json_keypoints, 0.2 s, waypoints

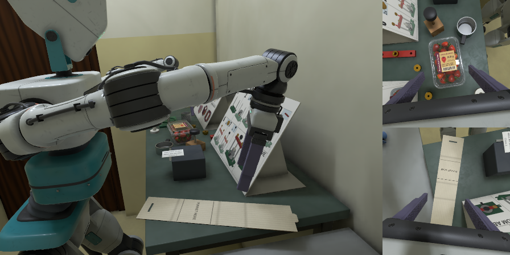R 525 -242 124, -25 8 -97, 30 95 0, 108. L 408 388 107, 4 -34 -94, -99 -12 0, 128. Base. Camera 356 -748 424, 9 94 -32, 99 -12 -6
{"right": {"points": [554.4, -251.6, 240.2, 505.3, -303.3, 124.5, 543.8, -181.5, 124.2]}, "left": {"points": [403.2, 428.6, 219.7, 334.7, 379.0, 106.9, 481.6, 397.0, 106.9]}, "base": [0.0, 0.0, 0.000]}

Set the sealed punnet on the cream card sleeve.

{"right": {"points": [554.4, -251.6, 240.1, 505.4, -303.4, 124.3, 543.8, -181.5, 124.1]}, "left": {"points": [401.4, 426.8, 207.7, 333.6, 376.3, 94.9, 480.3, 396.2, 94.9]}}
